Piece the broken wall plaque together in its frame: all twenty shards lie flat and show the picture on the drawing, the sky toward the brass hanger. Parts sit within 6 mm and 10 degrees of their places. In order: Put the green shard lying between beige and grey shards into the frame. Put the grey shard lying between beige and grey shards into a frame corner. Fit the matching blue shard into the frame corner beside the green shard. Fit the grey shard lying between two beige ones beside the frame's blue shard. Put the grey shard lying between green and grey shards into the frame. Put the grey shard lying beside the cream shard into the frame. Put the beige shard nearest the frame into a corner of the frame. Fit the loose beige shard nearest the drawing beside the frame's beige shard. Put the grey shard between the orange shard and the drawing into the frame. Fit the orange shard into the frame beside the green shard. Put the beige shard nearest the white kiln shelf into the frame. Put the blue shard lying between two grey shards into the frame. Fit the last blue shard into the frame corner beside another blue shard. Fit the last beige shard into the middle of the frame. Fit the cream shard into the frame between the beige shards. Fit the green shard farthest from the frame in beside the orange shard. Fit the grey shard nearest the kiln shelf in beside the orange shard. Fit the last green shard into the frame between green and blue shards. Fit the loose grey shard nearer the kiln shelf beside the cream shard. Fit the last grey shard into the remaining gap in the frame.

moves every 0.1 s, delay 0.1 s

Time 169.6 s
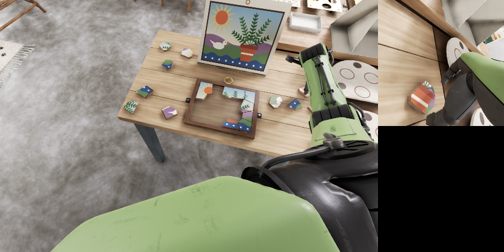C563 R633656376522594474580498560043t515507624i514586625m507544574r490540566e589599301 E483564

hold
hold
R498505501501499501500
R497511503
R496515503502498502500
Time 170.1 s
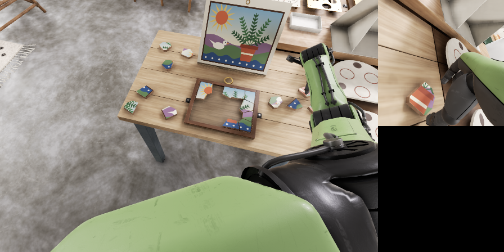C563 R633658376522595475579498561043t515507624i514586625m507544574r490540566e588599301 E483564

R497515503502498502500t500504500i501496500
R498513502t500505500
R499509501501499501500i500495500
Rt500504500i500495500
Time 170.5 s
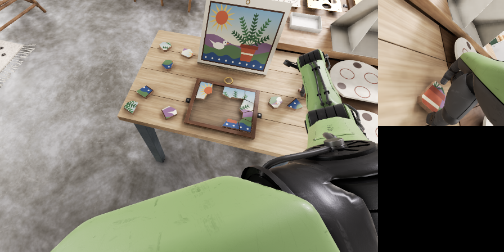C563 R632663377520595478578498562039t515509624i515583625m507544574r490540566e587599302 E483564

R500502499t500504500i500495500
Ri500501500
Rt500502500i500497500
Rt500506499i500493499m500500499r500500498
Rt500510499i501487498m500500497r500500497
Ri501488499
Rt500512499i501487499m500500497r500500497
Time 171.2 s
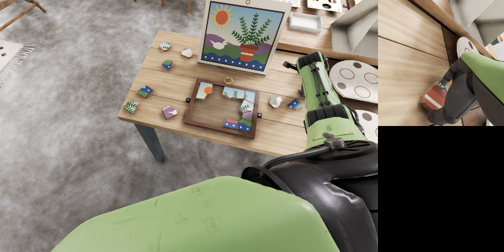C563 R632664377519596478578498563034t515513624i515579625m507544572r490540564e586600302 E483564

R499499500i501488499m500500497r500500497
R499494500t501513499m500500497
R499488500499500499500m500500497r500500497
R494486497499499498500
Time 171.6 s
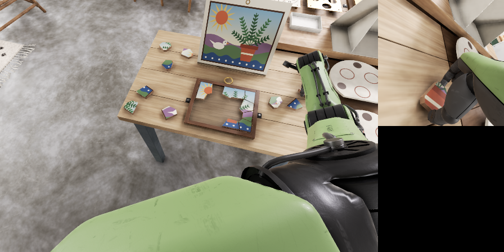C563 R632663377520595478578498563033t515513624i515578625m507544568r490540560e587600301 E483564

R488489494498498497500m500500497r500501497
R479491487498496497500
R470492481497494496500m500500497r500501498
R460495472496492497500
